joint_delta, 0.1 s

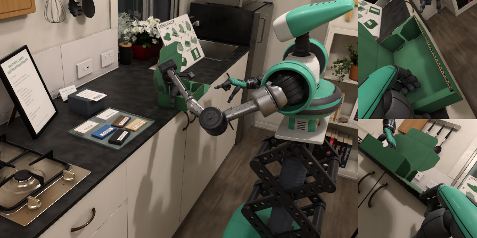R joints -21 22 21 124 96 -44 -66, 431 -242 865, 57 42 -71, 58 41 70, 72, tips 15 -12 123, 16 105 124, 6 44 75, -10 40 66, -21 39 60. L joints 60 26 -35 83 72 -92 -44, 552 109 920, -1 8 -100, -17 98 8, 52, tips 15 -13 124, 21 -80 126, 4 -81 125, -12 -81 122, -28 -83 110. Torso joints 230. Base. Camera -107 1498 1631, 37 -81 -46, -90 -44 6

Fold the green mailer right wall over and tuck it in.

R528456475443536501410501t499500501i500500500m500500500r500500500l500500500 L498497488493488503497505t500500500i500489500m500500500r500500500l500500500 B500500500
